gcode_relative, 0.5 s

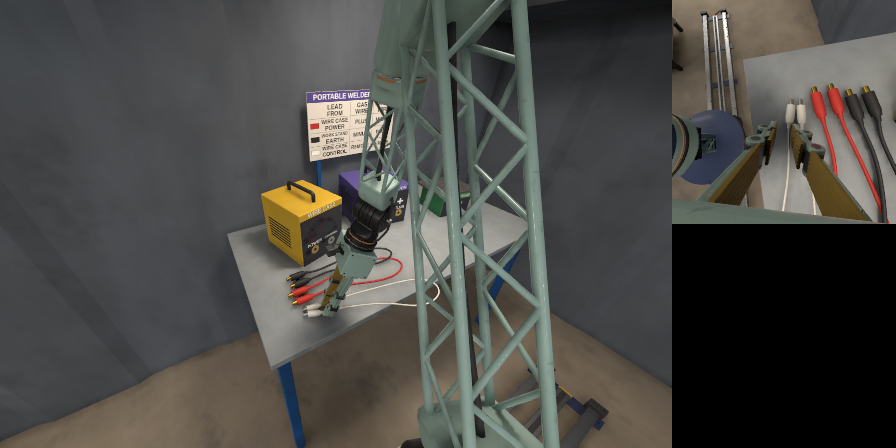R 516 -65 51, 7 37 -93, 94 -33 -5, 28. Base. Camera 58 166 678, 74 -41 -54, -49 -87 0

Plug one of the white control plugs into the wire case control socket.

G91 G1 X4.0 Y1.5 Z-22.1
